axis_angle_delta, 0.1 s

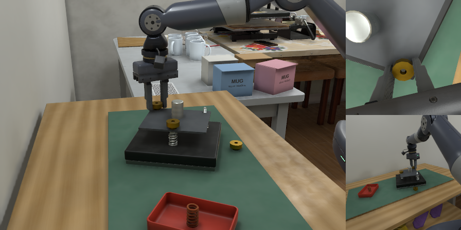R 678 99 108, -1 -1 -100, 80 61 -1, 31. Base. Camera 465 999 444, 17 -91 -37, -98 -18 0

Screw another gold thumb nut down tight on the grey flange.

position: 0.0 0.0 0.0; rotation: -0.01 -0.02 -1.00 27.4; gripper: 0.0
base: 0.0 0.0 0.0
